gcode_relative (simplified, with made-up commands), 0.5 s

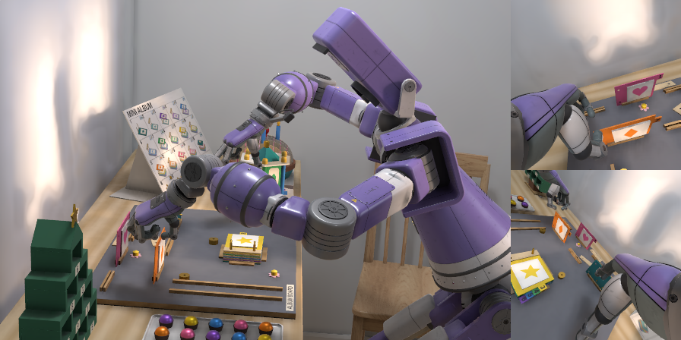R 481 -104 172, 0 0 -100, 91 42 0, 96, tips 15 -12 123, 23 103 125, 6 106 126, -10 40 66. L 636 263 113, 0 -31 -95, -99 -14 4, 16, tips 17 -25 107, 18 -68 108, 7 -44 74, -10 -40 66. Base. Camera 365 1854 763, 4 -96 -28, -100 -5 6

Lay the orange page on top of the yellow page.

T2 G91 G1 X-0.9 Y-0.2 Z-24.1 A0.0 B0.0 C0.0 S7.6
T2 M100 (thumb) 0.0 -2.5 0.0
T2 M100 (index) 0.0 4.2 -0.4
